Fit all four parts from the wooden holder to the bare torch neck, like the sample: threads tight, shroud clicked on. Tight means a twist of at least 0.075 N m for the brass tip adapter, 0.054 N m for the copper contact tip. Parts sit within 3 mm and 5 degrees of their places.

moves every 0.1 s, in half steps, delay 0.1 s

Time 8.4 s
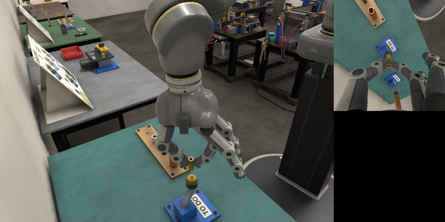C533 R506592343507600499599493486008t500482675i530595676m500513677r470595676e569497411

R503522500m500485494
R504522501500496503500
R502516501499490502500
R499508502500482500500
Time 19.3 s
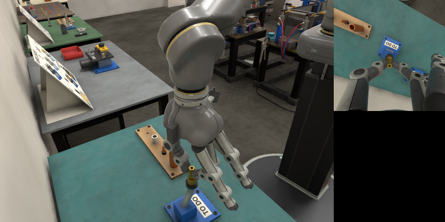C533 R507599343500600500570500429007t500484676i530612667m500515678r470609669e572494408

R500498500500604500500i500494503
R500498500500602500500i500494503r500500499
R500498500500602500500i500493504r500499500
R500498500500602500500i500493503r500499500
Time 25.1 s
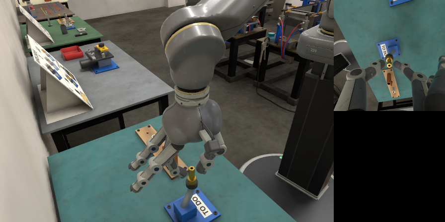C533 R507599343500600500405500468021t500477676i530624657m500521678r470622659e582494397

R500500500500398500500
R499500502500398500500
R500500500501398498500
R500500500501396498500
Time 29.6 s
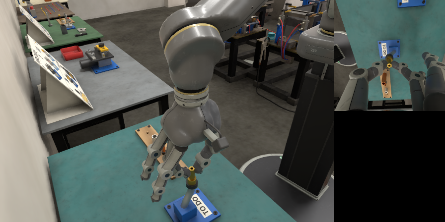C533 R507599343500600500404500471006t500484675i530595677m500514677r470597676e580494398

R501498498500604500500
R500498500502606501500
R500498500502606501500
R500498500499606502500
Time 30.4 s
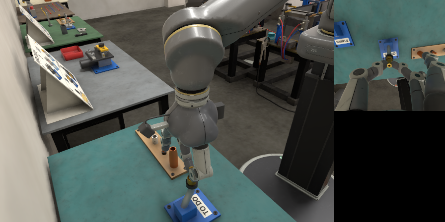C533 R507599343500600500478500598006t500484675i530595677m500514677r470597676e588497389

R500498500500604500500
R500498500500606500500
R500498500500606500500
R500498500500606500500
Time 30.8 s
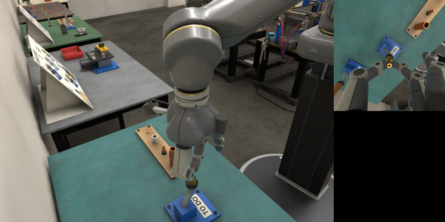C533 R507599343500600500556500583006t500484675i530595677m500514677r470597676e592501384

R500498500502606501500
R500498500502604501500
R499498502499580502500
R500498503499552502500
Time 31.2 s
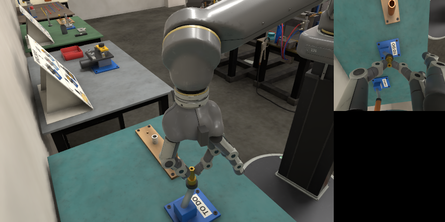C533 R507599343500600500598500518006t500484675i530595677m500514677r470597676e595505380

R500498503500538500500e510520485
R500498503500530500500e516538474
R500498500500518500500
hold
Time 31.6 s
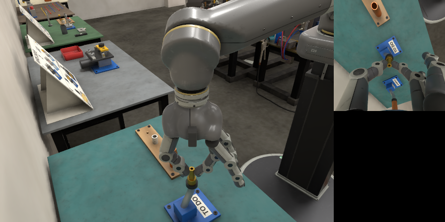C533 R507599343500600500600500492007t500484675i530595677m500514677r470597676e598510376

hold
hold
R500498503502498501500t500516493m500476489
R499498504502496501500t500505498m500493497
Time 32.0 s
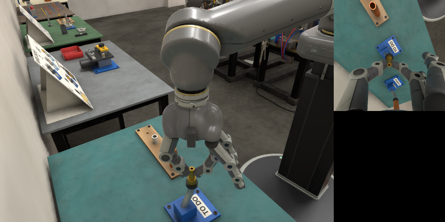C533 R507599342500600500600500490007t500484675i530595677m500514677r470597676e598511375

R499498504500494500500t500499500m500501500
R500498503500494500500t500498500m500502500
R500500503500496500500t500497500m500502500
R502498501500496500500t500496500i500502499m500503500r500502499
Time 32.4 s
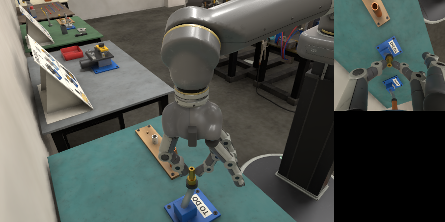C533 R507599343500600500600500494012t500481676i530595677m500517678r470597676e598511375

R500486500t500488500i500516492m500510500r500514492
R500472503t500491500i500520488r500520487
R493470520500496500500i500520487r500520486
R485476539500490500500i500514489r500514489
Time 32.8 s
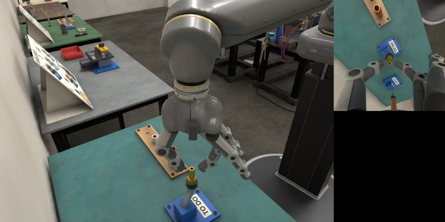C533 R507595344500600500600500496030t500472676i530611668m500525678r470612667e598509376

R473494567500472497500i500510492r500509493
R465510588500454497500i500505496e470482525
R460520603501446498500e464484531
R461524605501442498500i500503497r500501499
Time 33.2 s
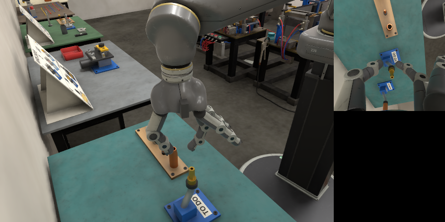C533 R500595360501600500598499522032t500471676i530622659m500527678r470624657e595504380

R460528603501442498500
R460530603501442498500
R461536602501442498500
R460538599503442500500
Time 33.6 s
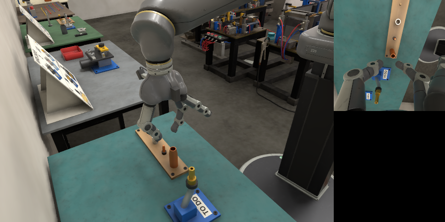C533 R491601383502600501578498562032t500471676i530624657m500527678r470625657e585501389

R462544596503444500500
R465550588503446500500
R472552571503454500500
R482550551502462501500
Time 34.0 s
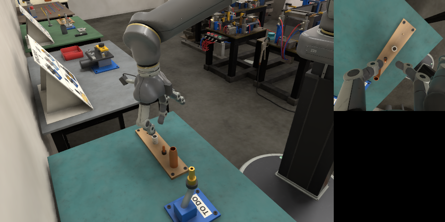C533 R483612403502600504545496589032t500471676i530625657m500527678r470625657e574503400

R489544529500472500500
R495534514500482500500
R498518506502492501500
hold
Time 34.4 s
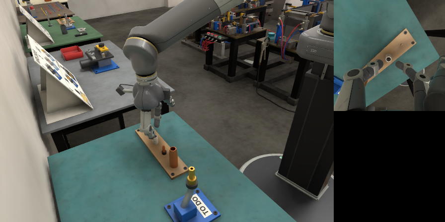C533 R481621409502600505527495596032t500471676i530625657m500527678r470625657e568507404

R501498498
R500500500500500500500
R500500500
R500502500
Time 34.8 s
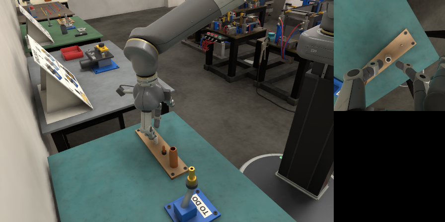C533 R481621409501600505527495596032t500471676i530625657m500527678r470625657e568507404

R500512500
R500524500
R500530500
R500528500
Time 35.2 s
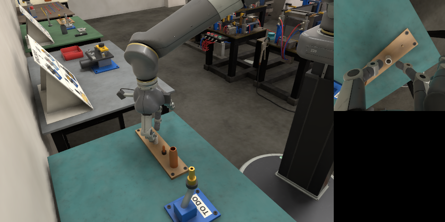C533 R481624409502600505527495596032t500471676i530625657m500527678r470625657e568509404

R500522500
R500516500
R500508500
hold
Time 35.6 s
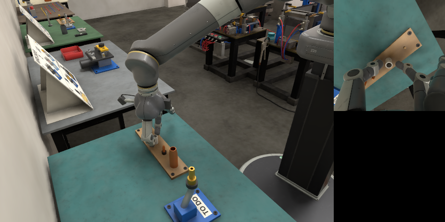C533 R481629409502600505527495596032t500471676i530625657m500527678r470625657e567512404

hold
Rt500504500m500496500
Rt500505500m500495500
Rt500505500m500495500
Rt500505500m500495500
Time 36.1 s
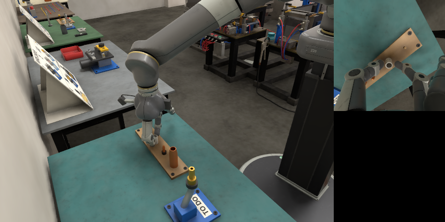C533 R481629409501600505527495596025t500475676i530625657m500523678r470625657e567512404

Rt500505500m500495500
Rt500505500m500495500
Rt500505500m500495500
Rt500502499m500496498r500499501
Rt500505498i500495504m500491496r500495504
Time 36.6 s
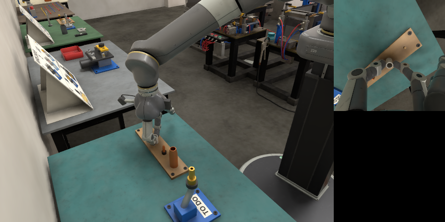C533 R481629409501600505527495596016t500479676i530625657m500519679r470625657e567512404

Rt500508496i500493506m500485494r500493506
R500498500t500509496i500492506r500492506
R500484500t500509497i500492506m500485495r500492506
R501468498500498500500t500509497i500492506r500492506
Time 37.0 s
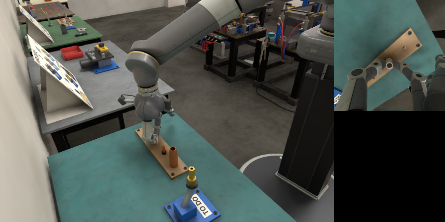C533 R481629409501600505527495596014t500480675i530618662m500517678r470618662e567512404

R505448493500486500500i500492505r500492505
R507432483500470500500i500492505r500492505
R515422461500452500500i500492505r500492505
R523418443500438500500i500492505r500492505
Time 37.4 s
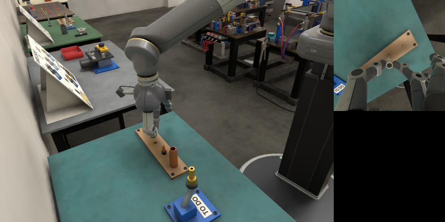C533 R482618407500600505515495599014t500480675i530608669m500517678r470608669e570504404

R528422425501432498500i500492505r500492505
R536432410501428498500i500492504r500492504
R539442403501428498500
R541450399501428498500
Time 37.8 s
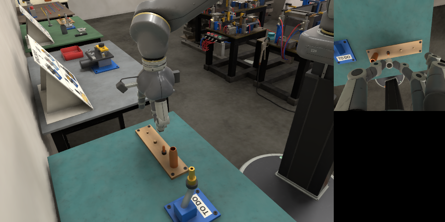C533 R488601391498600504465495593014t500480675i530599675m500517678r470599675e579492402

R540458397501428498500
R540466394498428499500
R540472394498430499500
R539476398500432500500
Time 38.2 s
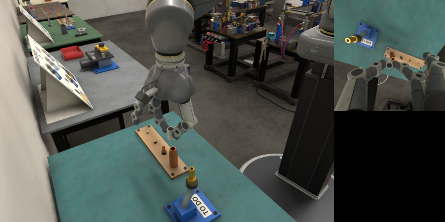C533 R497592368496600503420495560014t500480675i530596676m500517678r470596676e586486400

R536484410501440498500
R530490426501450498500
R522496444498464499500
R516500463498476499500
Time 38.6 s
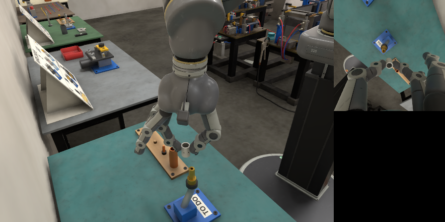C533 R505588348495600502402495517014t500480675i530596676m500517678r470596676e588487396

R508500481
hold
R499502502498500499500
hold
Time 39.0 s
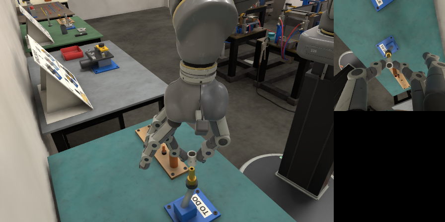C533 R507588343495600501400495507014t500480675i530596676m500517678r470596676e589488395

hold
hold
R500498500
R500502500500500503500
R500510500501500506500
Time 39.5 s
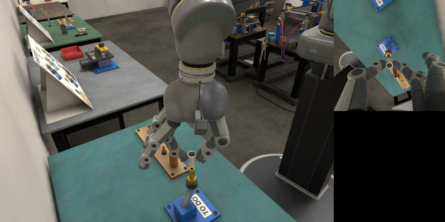C533 R507588343496600500400496506014t500480675i530596676m500517678r470596676e588488395

R503514500500498503500
R501514498500492503500
R500512500500484500500
R500508500500476500500
